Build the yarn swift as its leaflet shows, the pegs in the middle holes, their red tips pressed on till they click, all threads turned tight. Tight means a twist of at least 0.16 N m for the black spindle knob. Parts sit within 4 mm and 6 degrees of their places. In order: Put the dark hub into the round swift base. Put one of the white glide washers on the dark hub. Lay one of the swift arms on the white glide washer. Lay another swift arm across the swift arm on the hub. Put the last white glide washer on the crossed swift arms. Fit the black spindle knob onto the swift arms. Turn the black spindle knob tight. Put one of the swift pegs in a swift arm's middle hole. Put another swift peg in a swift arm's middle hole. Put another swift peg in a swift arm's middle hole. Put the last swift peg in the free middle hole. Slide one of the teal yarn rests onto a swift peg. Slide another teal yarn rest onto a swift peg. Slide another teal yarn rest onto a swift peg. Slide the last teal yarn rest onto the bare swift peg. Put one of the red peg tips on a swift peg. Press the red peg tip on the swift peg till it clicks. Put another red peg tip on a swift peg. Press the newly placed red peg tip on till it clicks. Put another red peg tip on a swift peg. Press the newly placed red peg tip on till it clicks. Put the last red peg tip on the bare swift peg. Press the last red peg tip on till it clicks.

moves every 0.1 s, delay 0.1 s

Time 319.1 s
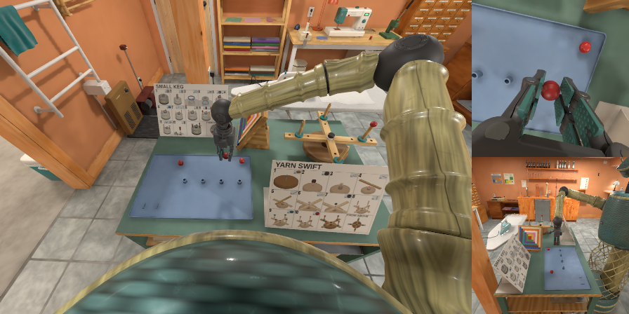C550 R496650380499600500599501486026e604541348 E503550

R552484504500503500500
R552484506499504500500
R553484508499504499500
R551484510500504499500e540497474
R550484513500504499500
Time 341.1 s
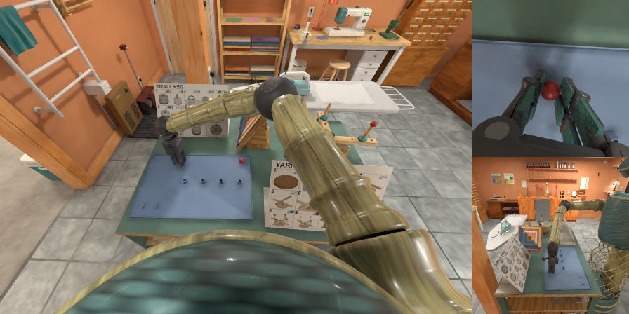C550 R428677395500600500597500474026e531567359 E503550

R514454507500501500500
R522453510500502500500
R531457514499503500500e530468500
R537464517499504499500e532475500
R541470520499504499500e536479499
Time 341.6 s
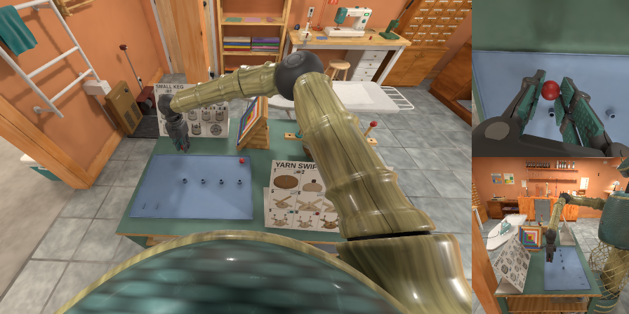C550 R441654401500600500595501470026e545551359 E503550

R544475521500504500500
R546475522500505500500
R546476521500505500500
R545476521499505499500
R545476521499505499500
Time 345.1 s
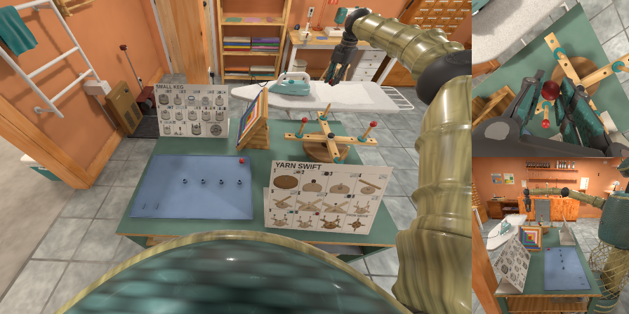C550 R625610463499600500557501418026e620550343 E503550

R520543503
R509540501
R502530500500500499500
R500519499
R499508499
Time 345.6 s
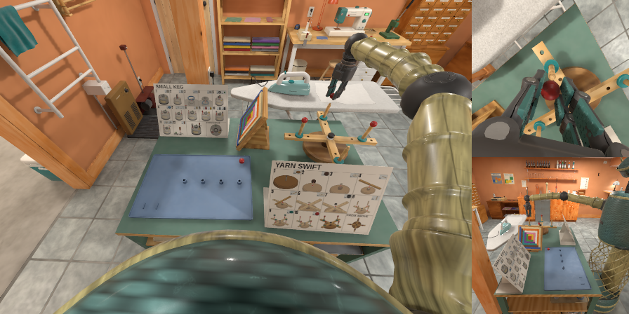C550 R632628464499600500556500417026e620560344 E503550

hold
R499499500
hold
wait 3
R498499499
hold
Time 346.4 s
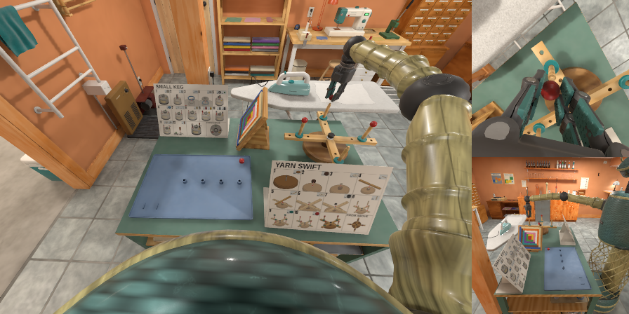C550 R631629464499600500556500417026e620560344 E503550

hold
hold
R502505500
R504510501
R504512501
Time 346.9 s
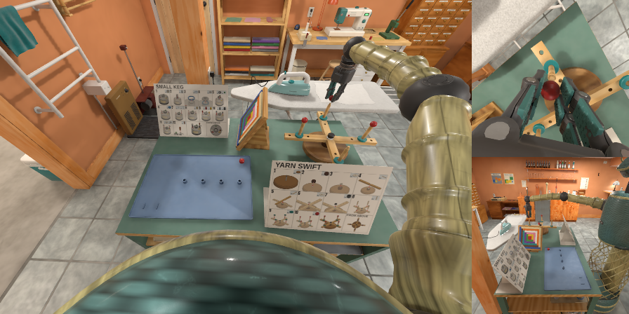C550 R632631464499600500556500417026e620562345 E503550

R501510500
R500507499
R500504500
R500504502499500500500
R499505504497500500500
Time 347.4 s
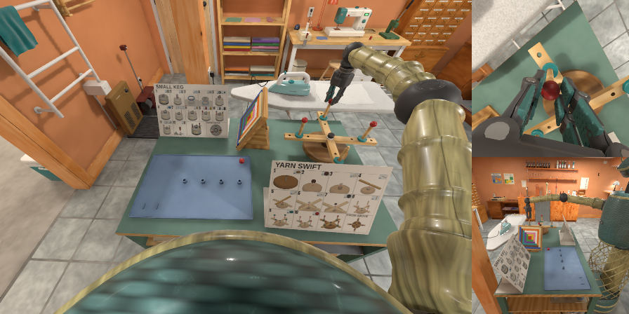C550 R633635464499600500556500417026e619565346 E503550

R498505505496500500500
R499505504497500500500
R499503502
hold
hold
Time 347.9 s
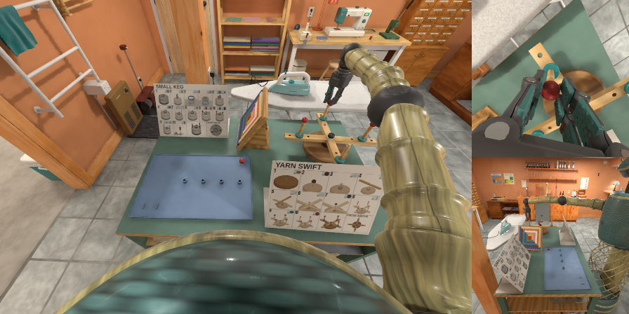C550 R633637466499600495556497417026e608571351 E503550

hold
R499502500499500500500
R499505500
R499507501
R500506501499500499500
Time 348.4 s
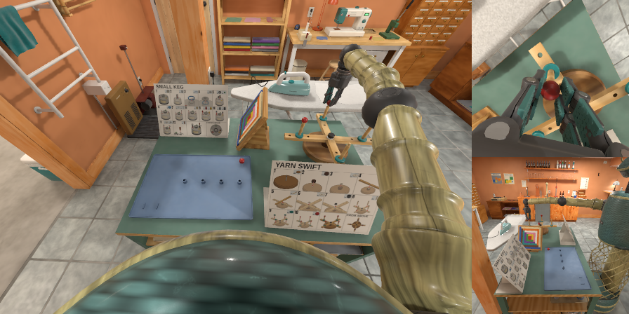C550 R633639466498600495556496417026e605574352 E503550

R499505500
hold
R500502500500500500500
hold
hold
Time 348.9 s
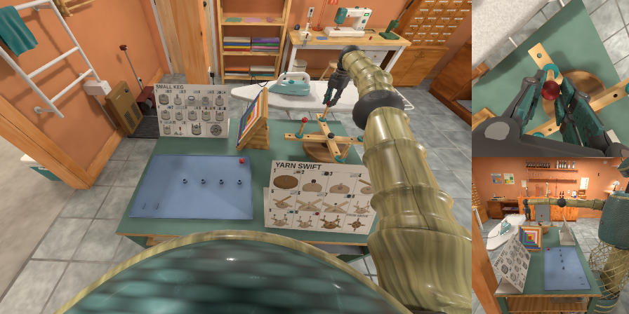C550 R633640466499600494556496417026e601576354 E503550

R499500499501500500500
R498497497502500500500
R499495495503500500500
R497494496503500500500
R495492496503500500500
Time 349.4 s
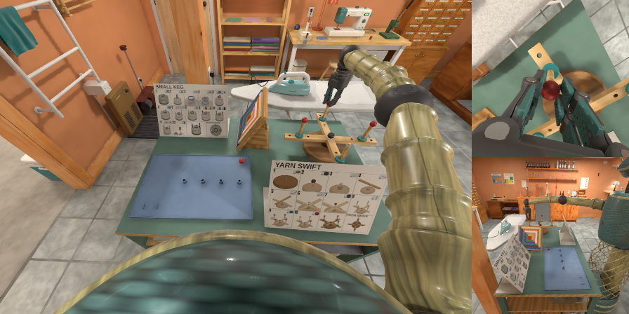C550 R632638465500600497556498417026e614568348 E503550

R495492496503500500514e519482489
R498495497
R500498499501500501500
hold
hold
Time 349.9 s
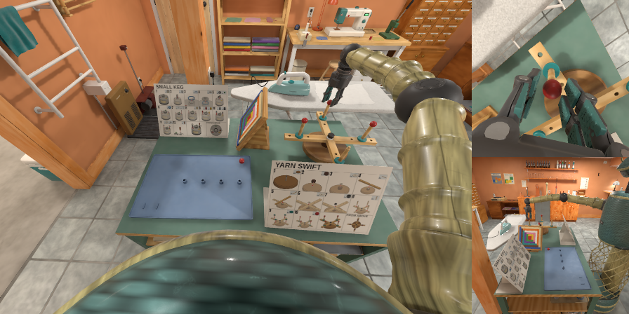C550 R631636464499600500556501417041e620563345 E503550

hold
hold
hold
R499493500
R500486500
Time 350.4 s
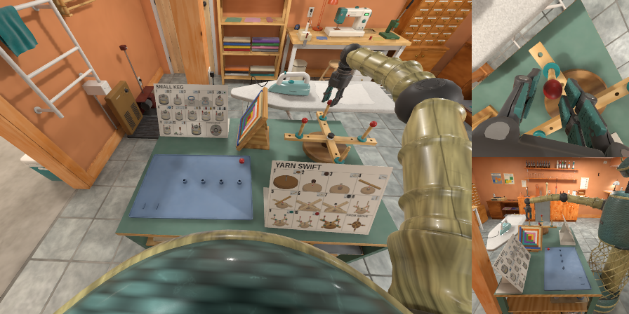C550 R631636464499600500556501417041e620563345 E503550

R501485499
R502489498
R502494499
hold
hold
